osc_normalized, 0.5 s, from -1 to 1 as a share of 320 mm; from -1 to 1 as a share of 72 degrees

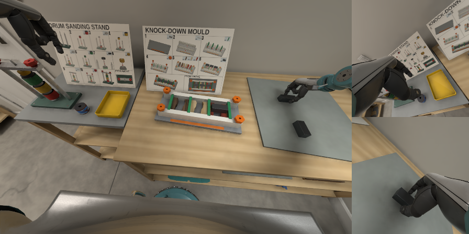R 629 -542 857, 0 0 -100, 100 -5 0, 26, tips 15 19 124, 15 75 126, 6 43 74. L 466 362 1125, 1 0 -100, -97 -25 -1, 26, tips 15 -18 124, 15 -76 125, 6 -43 74. Base. Camera 163 5 1292, 57 4 -82, 7 -100 0

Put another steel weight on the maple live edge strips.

[-0.002, 0.000, -0.016, 0.000, 0.000, 0.000, 0.58, -0.001, 0.012, 0.000, 0.000, -0.015, 0.000, 0.000, 0.000, 0.000, 0.000, 0.000, 0.000, 0.000, 0.000, 0.000, 0.46, 0.000, 0.000, 0.000, 0.000, 0.000, 0.000, 0.000, 0.000, 0.000, 0.000, 0.000, 0.000]
